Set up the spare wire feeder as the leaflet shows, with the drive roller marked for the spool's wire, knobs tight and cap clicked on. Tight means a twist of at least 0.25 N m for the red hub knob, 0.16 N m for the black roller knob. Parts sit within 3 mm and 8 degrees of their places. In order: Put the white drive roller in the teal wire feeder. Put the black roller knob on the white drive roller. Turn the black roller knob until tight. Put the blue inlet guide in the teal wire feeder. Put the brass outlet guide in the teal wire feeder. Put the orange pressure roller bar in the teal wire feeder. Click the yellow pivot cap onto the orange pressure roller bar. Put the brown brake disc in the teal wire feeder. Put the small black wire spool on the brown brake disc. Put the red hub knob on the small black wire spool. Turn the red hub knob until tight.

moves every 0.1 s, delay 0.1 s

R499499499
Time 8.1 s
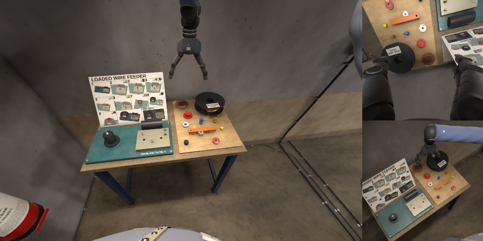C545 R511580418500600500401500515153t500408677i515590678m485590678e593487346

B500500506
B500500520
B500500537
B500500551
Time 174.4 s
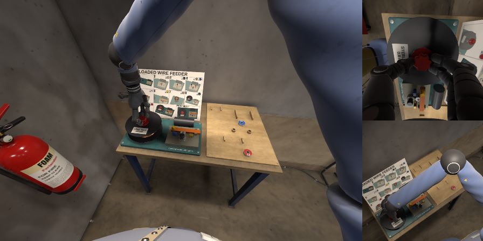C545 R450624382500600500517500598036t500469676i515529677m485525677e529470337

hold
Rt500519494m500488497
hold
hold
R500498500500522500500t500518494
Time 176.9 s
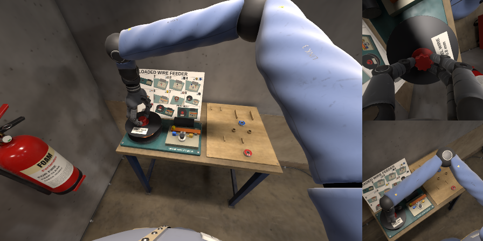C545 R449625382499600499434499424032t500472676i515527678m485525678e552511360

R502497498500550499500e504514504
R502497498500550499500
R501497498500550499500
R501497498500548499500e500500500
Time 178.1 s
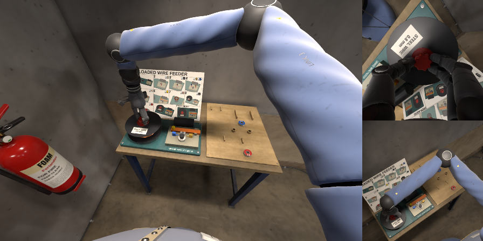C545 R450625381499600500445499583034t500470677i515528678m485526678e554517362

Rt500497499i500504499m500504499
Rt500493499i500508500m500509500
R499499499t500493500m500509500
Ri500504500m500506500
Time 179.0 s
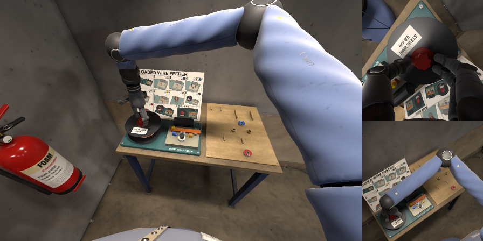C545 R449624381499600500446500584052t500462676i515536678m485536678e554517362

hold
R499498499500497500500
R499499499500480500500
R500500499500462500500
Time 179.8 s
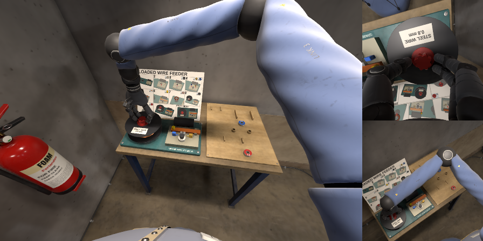C545 R449624382500600500406500534052t500462676i515536678m485536678e552510360

R500498499500450501500e495481493
R500499499500449500500
R499498499500449500500
R500499499500449501500e493482492
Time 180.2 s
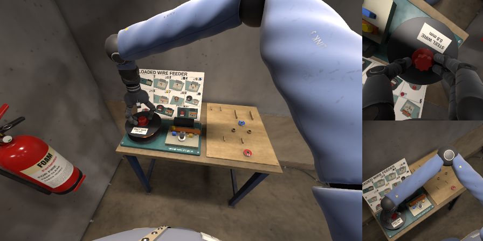C545 R449624381500600499408500460052t500462676i515536678m485536678e549501357

R500499500500449501500
R500499499500449501500
R499499499500449500500e488480489
R500499499501449500500
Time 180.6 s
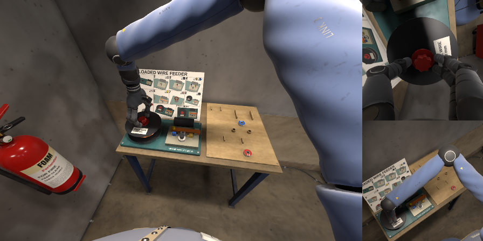C545 R449624381500600499453499412052t500462676i515536678m485536678e545493353

R499498499501448501500
R500499498500447501500e486480487
R500499499500447500500
R500498499500447500500
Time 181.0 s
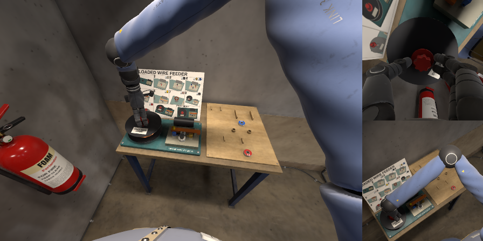C545 R449625381500600500537499407052t500462676i515536678m485536678e539483347

R500499499500447501500e484483485
R500499500500446501500
R500499499500446501500
R500499499500448500500
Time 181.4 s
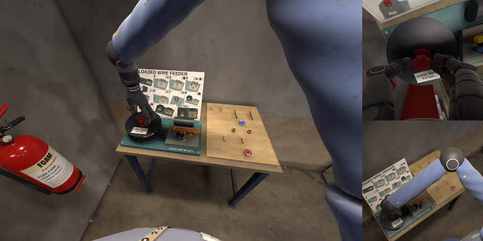C545 R449624382501600500593499462052t500462676i515536678m485536678e532474340

R500499499500452500500
R500499499500456501500e493495495
R500498499500457501500e500500501
R500499499500457500500e502503503
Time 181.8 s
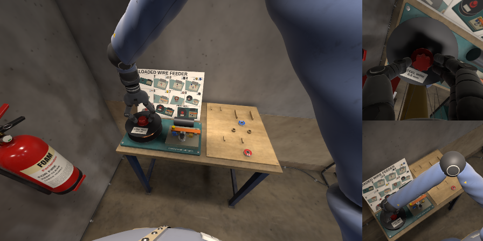C545 R450624382501600500594499534052t500462676i515536678m485536678e526469334

R500499499500457500500e502504503
R500499499500457500500e501502501
R500499499500457501500e499500500
R500499499500464500500t500505500i500495500m500495500e503503504
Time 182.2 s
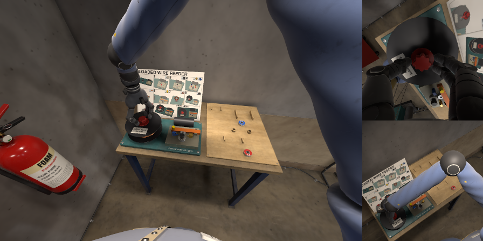C545 R449624382500600501562499579052t500462676i515536678m485536678e526469334

R500498499500478500500e506507507
R500499500500491500500t500505500m500495500
R500499500t500505500i500496500m500495500
R499498499500500500500t500501500i500496500m500495500
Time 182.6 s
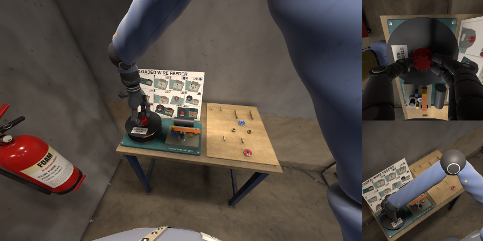C545 R449624382500600501522499598043t500466676i515532678m485532678e528469335

Rt500499500i500496500m500495500
R500499499t500499500i500496500m500495500
Ri500496500m500495500
Ri500496500m500495500
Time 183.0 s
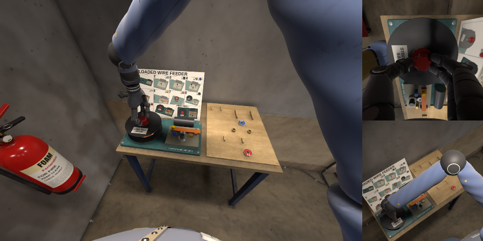C545 R449624382500600501521499598038t500466677i515528678m485526678e528469335

R501499499t500501500i500501500m500499500
Rt500507498i500496499m500496498
Rt500514496i500491497m500491497
Rt500518495i500486496m500488496
hold
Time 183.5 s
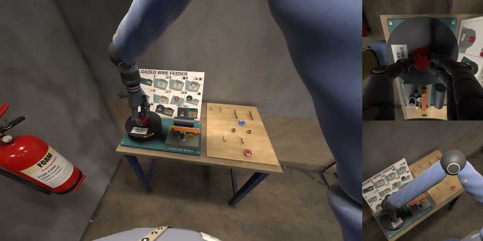C545 R450624382500600501522499598034t500468676i515526678m485523678e528469335

R500499499500502500500t500517495i500486496m500488496
R500499499500520500500
R500498499500540500500
R500498499500551500500
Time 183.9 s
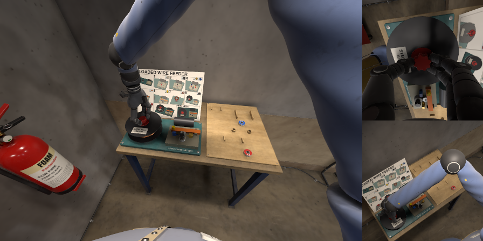C545 R450624382500600501533499594032t500469676i515525678m485522677e530470337

R500498500500553499500
R500498500500554499500
R500498500500554499500
R500498501501553500500
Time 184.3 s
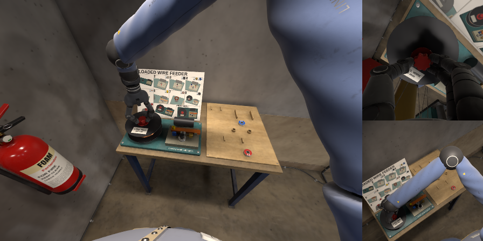C545 R450624381500600500594500535032t500469676i515524678m485522677e537479344

R500498501501554499500
R501498501500553499500e511522514
R501498501500552499500
R501498502500552499500
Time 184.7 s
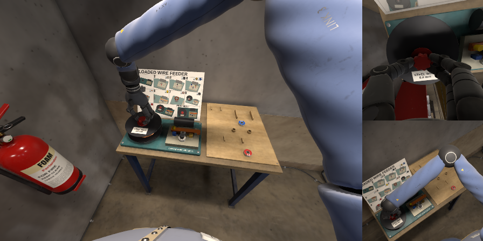C545 R449625381500600499591500459032t500469676i515524678m485522677e543489351

R502498502500551499500
R503498501501551499500e509520509
R503498501501551499500
R503498501500551499500
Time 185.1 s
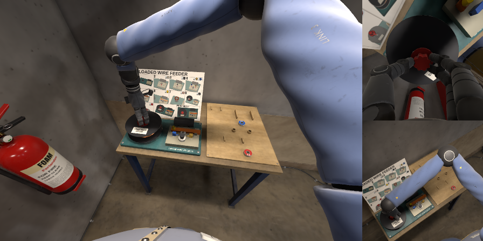C545 R449625381500600500537500407032t500469676i515524678m485522678e548498356

R503498501500551499500e507519508
R504498501500552499500
R504497500500552499500
R503498500500551499500
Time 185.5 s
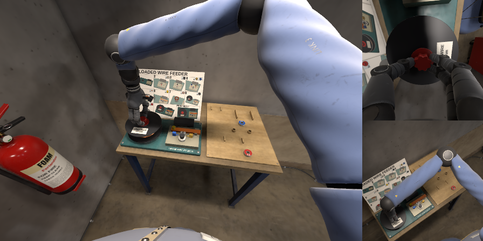C545 R449625381500600499472499404032t500470676i515525678m485523678e551506359

R503498499500550499500e505518506
R502498499500549499500i500485495m500485495
R502498499500549499500
R502497499500549500500e504515504
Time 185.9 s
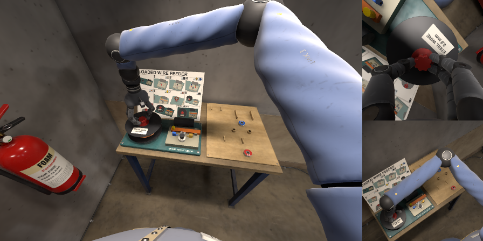C545 R449625381500600499410499457032t500471676i515526678m485524678e553515362

R502498499500549500500
R502498499500546499500e500501500
R501498499500544499500e498493498
R501498499500544499500
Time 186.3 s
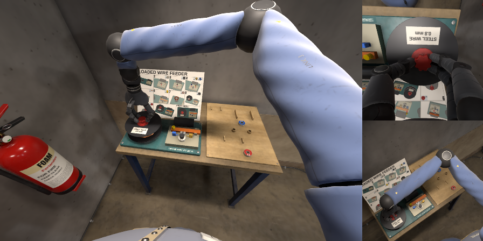C545 R449625381499600499402499518032t500471676i515526678m485524678e554519363

R501497499500544499500
R501497500500544500500t500512496i500487496m500487496e501507502
R501498500500532500500t500505499i500495499m500494499e499494499
R501497499500517500500t500499500i500501500m500501500e498488497
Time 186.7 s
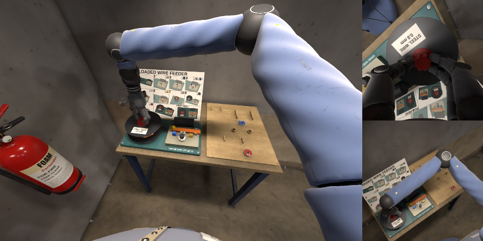C545 R449625381499600500433499574032t500471676i515525678m485524678e555521363

R501497499500506499500t500499500i500502500m500502500
R501498500t500498500i500503500m500503500
Rt500497500i500503500m500504500
Rt500491500i500509500m500510500
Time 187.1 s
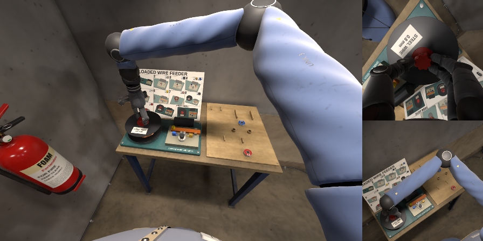C545 R450624381500600500445500584038t500468677i515529679m485527678e554517363

Rt500493500
Rt500497500
Ri500501500
R498498499
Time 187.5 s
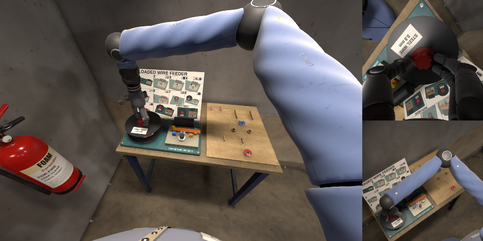C545 R450624381500600500445500584053t500461677i515537679m485536678e554517362

hold
hold
hold
R499499499500480500500
R499499499500460501500e498488497
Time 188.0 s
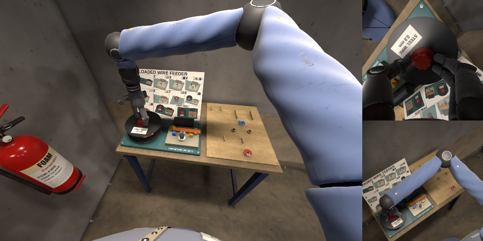C545 R449624381500600500445500584052t500462677i515537679m485536678e553517362

R499499499501452501500
R500499498501451500500
R500499498500451500500e495484495
R500499499500450500500
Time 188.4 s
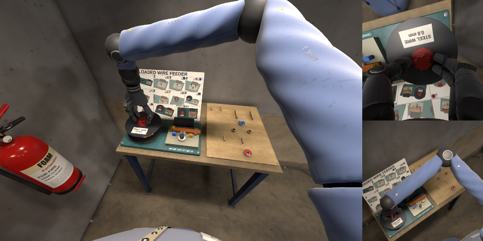C545 R449625381499600500409499541052t500462677i515536679m485536678e552511361

R499499499500450500500e494482493
R499499499500450500500
R500499499500449500500e493483493
R500499499500449501500e493481492
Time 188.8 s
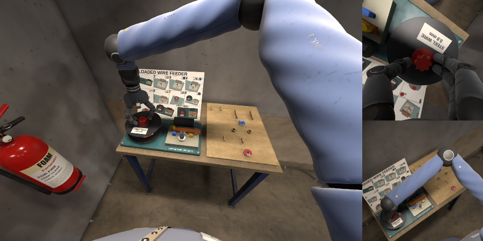C545 R449624381500600500408500460052t500462677i515536679m485536678e550503358

R500499499500449501500
R500499499500449500500
R499499499500450500500e488481490
R499499500500450500500
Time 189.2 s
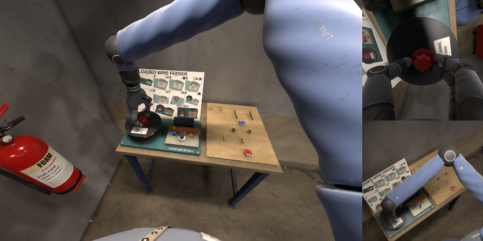C545 R449624381500600499462499408052t500462677i515536679m485536678e546494354

R500498499500449500500
R500499499500449501500e488480488
R500499499500448501500
R500499499500447501500
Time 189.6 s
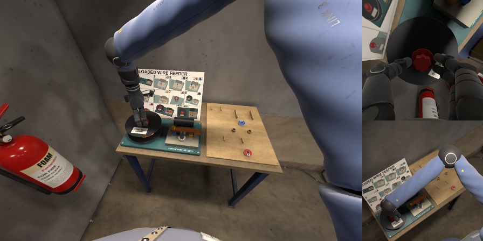C545 R449624381501600499536499407052t500462677i515536679m485536678e540485348

R500499499500447500500
R500499499500447500500e482481484
R500499499500447501500
R499498499500448501500
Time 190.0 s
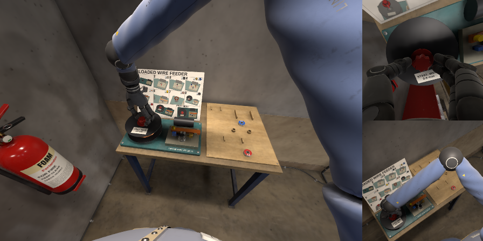C545 R449625381501600500592499460052t500462677i515536679m485536678e533476342

R500498499500452501500
R500499499500455501500
R500500499500457500500e493496495
R500499499500457500500e498500500
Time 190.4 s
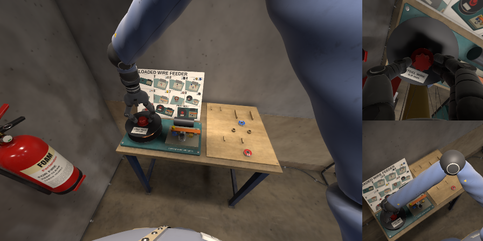C545 R449624381500600500595500532052t500462677i515536679m485536678e527469335

R500499499500457501500e501502502
R500499500500457501500e499499499
R500498499500457500500e500501501
R500498499500463500500t500505500i500494500m500495500
